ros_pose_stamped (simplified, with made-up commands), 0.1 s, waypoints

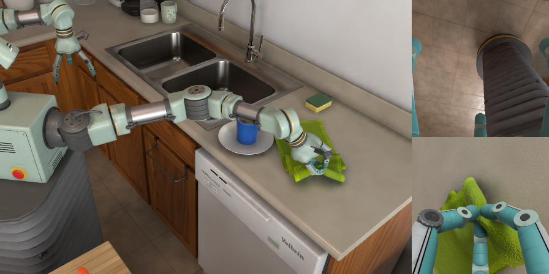R 106 -952 86, 18 -60 -78, -22 75 -63, 3, tips 0 -10 144, 8 3 143, -9 5 144. L 489 -14 130, 0 0 -100, 0 -100 0, 142, tips 0 82 147, 71 -41 147, -71 -41 147. Camera -858 -703 936, 78 9 -62, 12 -99 1
right_pose: {position: {x: 0.1056, y: -0.9518, z: 0.0856}, orientation: {x: -0.134, y: 0.934, z: -0.328, w: 0.051}}
right_gripper: {position: 0.0034}
right_thumb: {thumb_x: 0.0000, thumb_y: -0.0099, thumb_z: 0.1436}
right_index: {index_x: 0.0083, index_y: 0.0033, index_z: 0.1433}
right_middle: {middle_x: -0.0090, middle_y: 0.0052, middle_z: 0.1437}
left_pose: {position: {x: 0.4888, y: -0.0139, z: 0.1296}, orientation: {x: -1.000, y: -0.001, z: 0.001, w: 0.001}}
left_gripper: {position: 0.1421}
left_thumb: {thumb_x: 0.0000, thumb_y: 0.0820, thumb_z: 0.1466}
left_index: {index_x: 0.0711, index_y: -0.0410, index_z: 0.1465}
left_middle: {middle_x: -0.0711, middle_y: -0.0410, middle_z: 0.1465}

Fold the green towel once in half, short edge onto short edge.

right_pose: {position: {x: 0.0491, y: -0.9594, z: 0.0725}, orientation: {x: -0.146, y: 0.930, z: -0.332, w: 0.057}}
right_gripper: {position: 0.0151}
right_thumb: {thumb_x: 0.0000, thumb_y: 0.0085, thumb_z: 0.1315}
right_index: {index_x: -0.0167, index_y: -0.0093, index_z: 0.1230}
right_middle: {middle_x: 0.0175, middle_y: -0.0103, middle_z: 0.1223}
left_pose: {position: {x: 0.4887, y: -0.0134, z: 0.1297}, orientation: {x: -1.000, y: -0.001, z: 0.001, w: 0.000}}
